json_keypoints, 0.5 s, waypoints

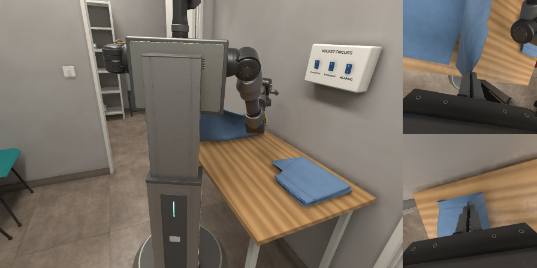R 535 -474 958, 25 -13 -96, -90 -41 -18, 4. L 360 -80 1070, -12 -34 -93, -88 -41 26, 4. Base. Camera -813 -121 1397, 91 3 -41, 5 -100 3
{"right": {"points": [505.5, -458.9, 1073.5, 546.0, -469.4, 960.4, 524.3, -479.3, 956.1]}, "left": {"points": [374.5, -38.8, 1181.7, 349.7, -84.4, 1072.9, 370.5, -74.8, 1066.7]}, "base": [0.0, 0.0, 0.000]}

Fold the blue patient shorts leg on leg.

{"right": {"points": [523.3, -451.9, 1069.5, 562.6, -462.9, 956.1, 543.1, -472.1, 952.4]}, "left": {"points": [403.7, -27.1, 1176.7, 380.5, -72.5, 1067.5, 398.7, -63.8, 1062.0]}, "base": [0.2, 0.0, 0.001]}
